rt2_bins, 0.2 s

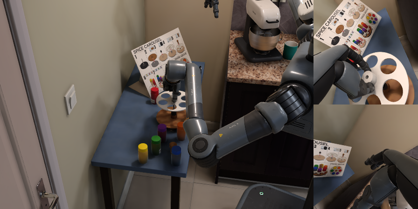R 532 -221 423, 0 0 -100, 64 -76 0, 96, tips 17 -13 122, 29 106 123, 6 107 125, -18 107 121. L 560 73 132, -1 0 -100, -64 77 0, 12, tips 16 -26 123, 25 -63 125, 6 -45 64, -14 -42 57. Camera -61 1255 1059, 41 -69 -59, -86 -51 -1

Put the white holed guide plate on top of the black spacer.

0 128 128 128 128 128 128 0 128 128 128 128 128 128 128 128 128 128 128 128 128 127 124 127 126 132 255 128 128 128 128 128 128 128 128 128 128 128 128
